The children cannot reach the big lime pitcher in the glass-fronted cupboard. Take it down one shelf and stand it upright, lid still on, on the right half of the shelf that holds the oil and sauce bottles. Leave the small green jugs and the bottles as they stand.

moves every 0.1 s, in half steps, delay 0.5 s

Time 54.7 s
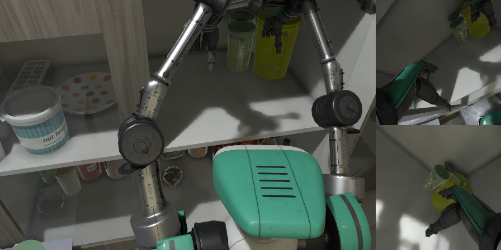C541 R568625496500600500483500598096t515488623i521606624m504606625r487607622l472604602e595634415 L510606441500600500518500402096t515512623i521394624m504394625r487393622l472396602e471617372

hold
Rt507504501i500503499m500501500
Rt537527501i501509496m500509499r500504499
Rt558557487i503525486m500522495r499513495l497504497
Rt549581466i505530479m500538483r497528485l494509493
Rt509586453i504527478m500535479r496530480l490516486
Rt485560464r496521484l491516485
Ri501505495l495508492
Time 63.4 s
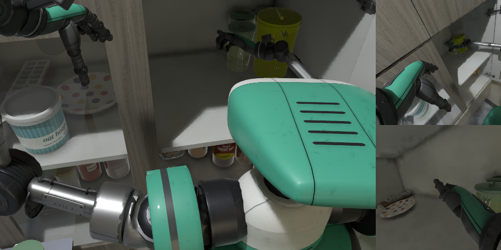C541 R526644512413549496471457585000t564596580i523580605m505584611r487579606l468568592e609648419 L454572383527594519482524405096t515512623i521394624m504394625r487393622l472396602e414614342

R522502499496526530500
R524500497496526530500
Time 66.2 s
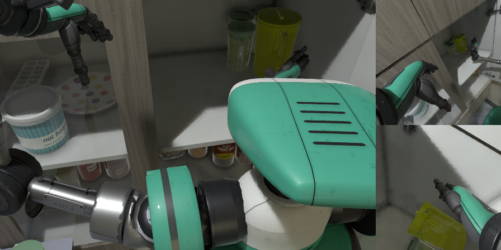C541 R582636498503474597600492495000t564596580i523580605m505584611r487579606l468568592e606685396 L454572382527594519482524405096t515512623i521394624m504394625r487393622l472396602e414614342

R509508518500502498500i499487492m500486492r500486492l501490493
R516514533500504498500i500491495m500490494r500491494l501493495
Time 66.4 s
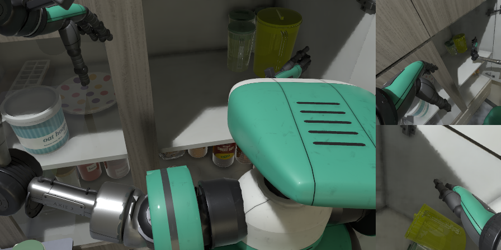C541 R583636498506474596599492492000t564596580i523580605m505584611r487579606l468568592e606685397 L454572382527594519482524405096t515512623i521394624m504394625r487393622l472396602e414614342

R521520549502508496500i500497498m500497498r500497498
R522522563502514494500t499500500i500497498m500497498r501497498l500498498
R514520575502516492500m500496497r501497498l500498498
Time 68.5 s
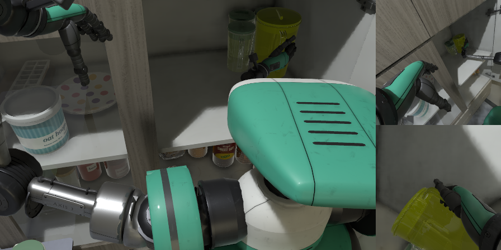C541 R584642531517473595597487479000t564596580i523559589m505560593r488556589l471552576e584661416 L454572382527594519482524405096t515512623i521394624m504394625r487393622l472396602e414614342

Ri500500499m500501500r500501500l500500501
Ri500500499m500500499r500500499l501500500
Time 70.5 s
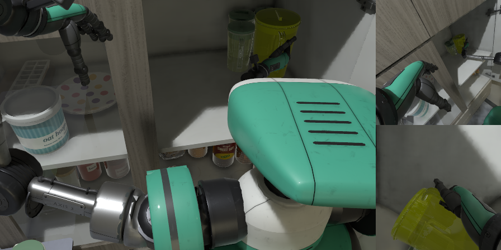C541 R584642530516469594597490480000t565596579i522547571m505549567r488548564l471545560e585662415 L454572383527594519482524405096t515512623i521394624m504394625r487393622l472396602e414614342

R507480444r500500498l500500499
R505482446i500500497m500500497
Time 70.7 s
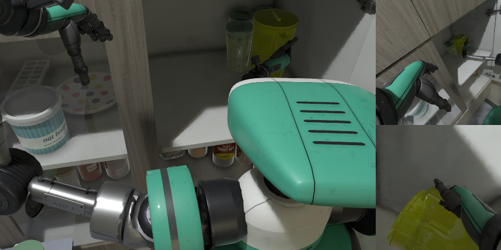C541 R585641527516468594598491480000t564596579i522547570m505549566r488548562l471545559e587666413 L454572383527594519482524405096t515512623i521394624m504394625r487393622l472396602e414614342

R503486450r500500498
R502488458l500500499
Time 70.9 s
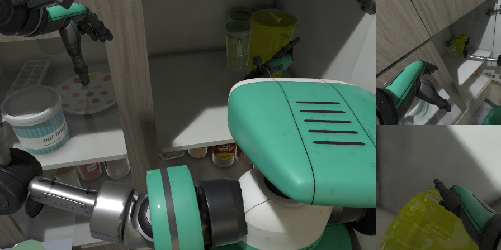C541 R585639523516469594598491480000t564596579i522547569m505548565r488548561l471545559e590670411 L454572383527594519482524405096t515512623i521394624m504394625r487393622l472396602e414614342

R500492466r500500498
R501494474i500500497
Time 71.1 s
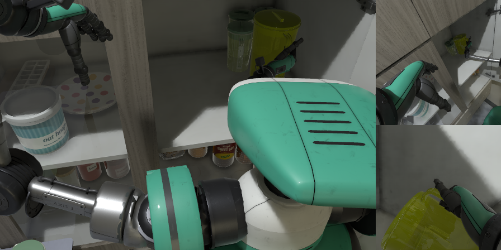C541 R586637517516469594598491480000t564596579i522547568m505548564r488547561l471545558e593674408 L454572383527594519482524405096t515512623i521394624m504394625r487393622l472396602e414614342

Rl500500499
Rm500501497r500500498
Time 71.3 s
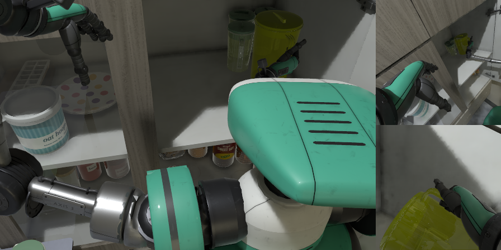C541 R587636512516469594598491480000t564596579i522546568m505548564r488547560l471545558e596678405 L454572383527594519482524405096t515512623i521394624m504394625r487393622l472396602e414614342

hold
Rl500500499
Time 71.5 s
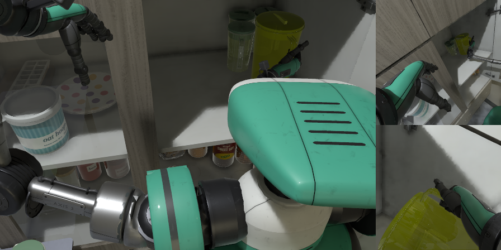C541 R587635507516469594598491480000t564596579i522546567m505547563r488547559l471545557e598681402 L454572383527594519482524405096t515512623i521394624m504394625r487393622l472396602e414614342

R494496494
R481496485502494500500
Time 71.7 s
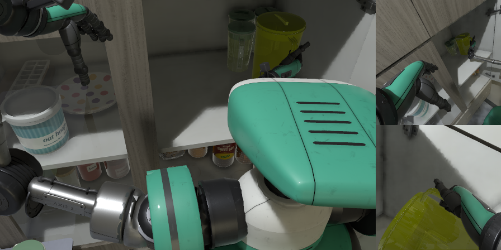C541 R587634504516469594598491480000t564596579i522546567m505547563r488546559l471545557e598682401 L454572383527594519482524405096t515512623i521394624m504394625r487393622l472396602e414614342

R466498474502486500500l500500499
R452500463500478502500
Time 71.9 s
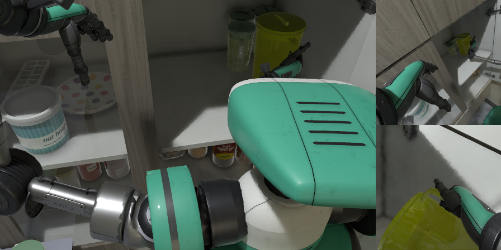C541 R587634504516468593598491480000t564596579i522546567m505547563r488546559l471545556e598682400 L454572383527594519482524405096t515512623i521394624m504394625r487393622l472396602e414614342

R441498453500474502500
R429498444502468500500
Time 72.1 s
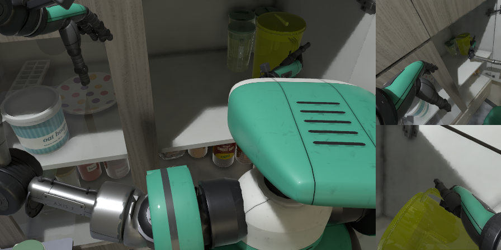C541 R587634504516468593598491480000t564596579i522546567m505547563r488546559l471545556e598682400 L454572383527594519482524405096t515512623i521394624m504394625r487393622l472396602e414614342

R424498438502464500500l499500499
R422498434502462500500
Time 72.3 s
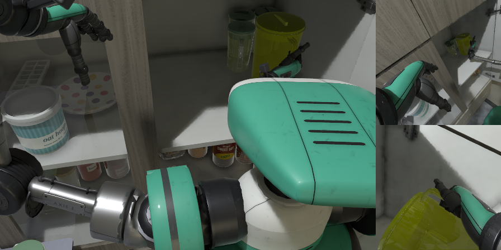C541 R585634503515468594598491481000t564596579i522546567m505547563r488546559l471545555e598683400 L454572383527594519482524405096t515512623i521394624m504394625r487393622l472396602e414614342

R426498434502460500500
R430498436502460500500l500500499
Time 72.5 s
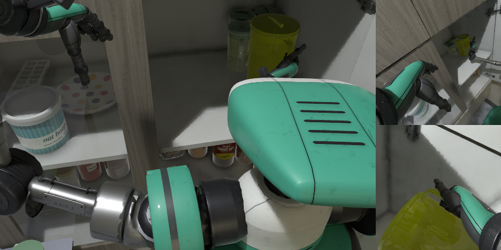C541 R580634499508468594599491489000t564596579i522546567m505547563r488546559l471545555e599685397 L454572383527594519482524405096t515512623i521394624m504394625r487393622l472396602e414614342

R436498437502460500500
R440498439502460500500
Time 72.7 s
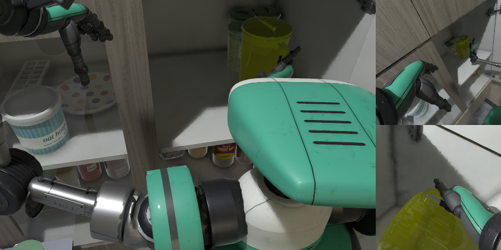C541 R573634494497468595600491500000t564596579i522546567m505547563r488546559l471545554e599688393 L454572383527594519482524405096t515512623i521394624m504394625r487393622l472396602e414614342

R443498441502460500500
R447498443500460502500l500500499
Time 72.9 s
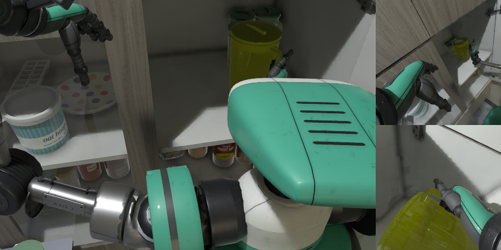C541 R564634487485468594599491513000t564596579i522546567m505547563r488546559l470545554e600691389 L454572383527594519482524405096t515512623i521394624m504394625r487393622l472396602e414614342

R449498443500460500500
R451496443502460500500
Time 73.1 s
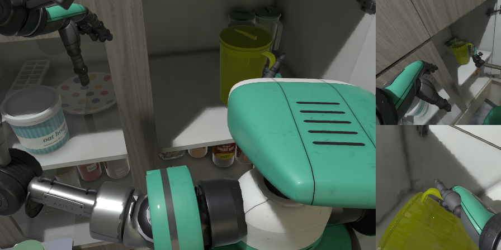C541 R556634480471468590596491527000t564596579i522546567m505547563r488546559l470545554e602693385 L454572383527594519482524405096t515512623i521394624m504394625r487393622l472396602e414614342

R453496443502458500500
R455496444500458502500
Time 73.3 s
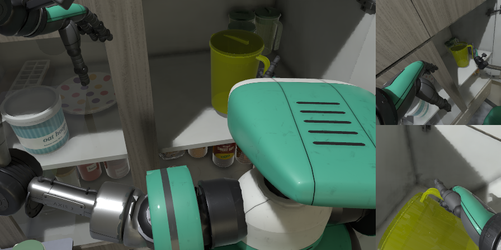C541 R549634474459468585591490541000t564596579i522546567m505547563r488546559l470545553e605694382 L454572383527594519482524405096t515512623i521394624m504394625r487393622l472396602e414614342

R457496444500460502500
R457494444502460500500
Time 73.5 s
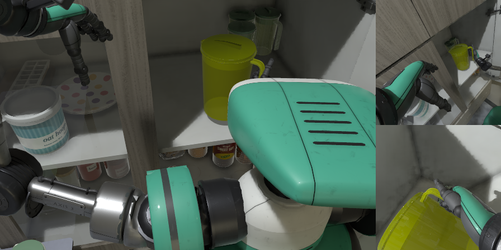C541 R542634467447468579584491553000t564596579i522546567m505547563r488546559l470545553e608695379 L454572383527594519482524405096t515512623i521394624m504394625r487393622l472396602e414614342

R457494442502460500500
R459494442500458500500
